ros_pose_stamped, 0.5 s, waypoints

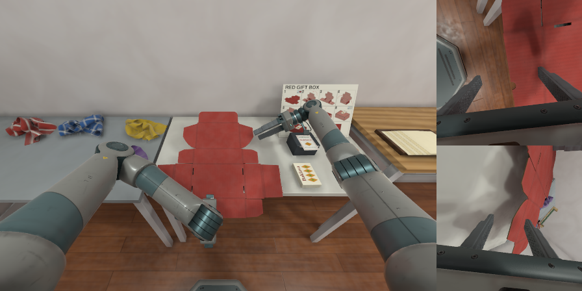R 763 -201 917, -1 83 -55, -44 49 75, 70. L 407 31 772, 40 0 -91, 91 -1 40, 128. Base. Head 0 43. Camera 138 -1 1436, 72 0 -69, 1 -100 0
right_pose: {position: {x: 0.7632, y: -0.2011, z: 0.9174}, orientation: {x: -0.201, y: 0.857, z: 0.463, w: 0.101}}
right_gripper: {position: 0.0701}
left_pose: {position: {x: 0.4065, y: 0.0307, z: 0.7719}, orientation: {x: 0.694, y: 0.689, z: 0.146, w: 0.146}}
left_gripper: {position: 0.1280}
base: {forward: 0.0000, left: 0.0000, turn_left: 0.000}
head: {pan: 0.006, tilt: 0.756}

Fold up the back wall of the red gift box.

right_pose: {position: {x: 0.7709, y: -0.1977, z: 0.9170}, orientation: {x: -0.133, y: 0.857, z: 0.491, w: 0.077}}
left_pose: {position: {x: 0.4066, y: 0.0311, z: 0.7708}, orientation: {x: 0.695, y: 0.690, z: 0.142, w: 0.142}}
